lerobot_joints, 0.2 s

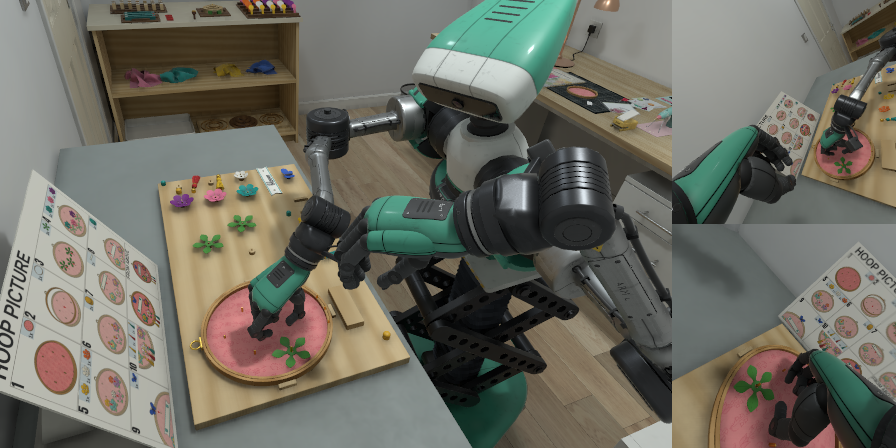R joints 103 -5 -87 78 -125 73 -120, 531 213 866, 0 0 -100, 90 44 0, 16, tips 17 25 106, 17 68 108, 6 44 74, -10 40 66, -21 39 60. L joints 89 88 -27 99 117 -88 -15, 440 383 1156, 20 -16 -97, -77 59 -26, 12, tips 15 -33 125, 21 -60 125, 4 -60 126, -12 -61 122, -28 -63 109. Torso joints 148. Base. Camera 583 724 1504, -21 -76 -61, -97 22 6
{"right_j1.pos": 102.5, "right_j2.pos": -4.7, "right_j3.pos": -86.6, "right_j4.pos": 77.9, "right_j5.pos": -124.6, "right_j6.pos": 73.0, "right_j7.pos": -119.8, "right_grip.pos": 16, "right_thumb_x.pos": 17.3, "right_thumb_y.pos": 25.2, "right_thumb_z.pos": 106.2, "right_index_x.pos": 17.3, "right_index_y.pos": 68.2, "right_index_z.pos": 107.8, "right_middle_x.pos": 6.3, "right_middle_y.pos": 43.8, "right_middle_z.pos": 73.7, "right_ring_x.pos": -9.6, "right_ring_y.pos": 40.0, "right_ring_z.pos": 66.1, "right_little_x.pos": -21.3, "right_little_y.pos": 38.9, "right_little_z.pos": 59.6, "left_j1.pos": 89.2, "left_j2.pos": 88.3, "left_j3.pos": -26.7, "left_j4.pos": 98.8, "left_j5.pos": 117.5, "left_j6.pos": -88.0, "left_j7.pos": -15.3, "left_grip.pos": 12, "left_thumb_x.pos": 14.7, "left_thumb_y.pos": -33.3, "left_thumb_z.pos": 124.7, "left_index_x.pos": 21.0, "left_index_y.pos": -60.1, "left_index_z.pos": 125.3, "left_middle_x.pos": 4.1, "left_middle_y.pos": -60.3, "left_middle_z.pos": 125.6, "left_ring_x.pos": -12.5, "left_ring_y.pos": -61.1, "left_ring_z.pos": 121.8, "left_little_x.pos": -27.5, "left_little_y.pos": -63.0, "left_little_z.pos": 109.3, "t1.pos": 148.1, "forward.pos": 0.0, "left.pos": 0.0, "turn_left.pos": 0.0}

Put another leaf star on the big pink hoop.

{"right_j1.pos": 104.1, "right_j2.pos": 3.3, "right_j3.pos": -86.5, "right_j4.pos": 82.9, "right_j5.pos": -121.6, "right_j6.pos": 71.9, "right_j7.pos": -122.6, "right_grip.pos": 16, "right_thumb_x.pos": 17.0, "right_thumb_y.pos": 24.8, "right_thumb_z.pos": 106.1, "right_index_x.pos": 17.3, "right_index_y.pos": 68.0, "right_index_z.pos": 107.7, "right_middle_x.pos": 6.3, "right_middle_y.pos": 43.9, "right_middle_z.pos": 73.9, "right_ring_x.pos": -9.6, "right_ring_y.pos": 40.0, "right_ring_z.pos": 65.6, "right_little_x.pos": -21.1, "right_little_y.pos": 39.0, "right_little_z.pos": 59.8, "left_j1.pos": 89.1, "left_j2.pos": 88.4, "left_j3.pos": -26.7, "left_j4.pos": 98.9, "left_j5.pos": 117.5, "left_j6.pos": -87.8, "left_j7.pos": -15.3, "left_grip.pos": 13, "left_thumb_x.pos": 14.6, "left_thumb_y.pos": -32.9, "left_thumb_z.pos": 124.6, "left_index_x.pos": 21.0, "left_index_y.pos": -60.1, "left_index_z.pos": 125.6, "left_middle_x.pos": 4.1, "left_middle_y.pos": -60.5, "left_middle_z.pos": 125.7, "left_ring_x.pos": -12.5, "left_ring_y.pos": -60.8, "left_ring_z.pos": 121.8, "left_little_x.pos": -27.3, "left_little_y.pos": -63.4, "left_little_z.pos": 109.3, "t1.pos": 149.0, "forward.pos": 0.0, "left.pos": 0.2, "turn_left.pos": 0.0}
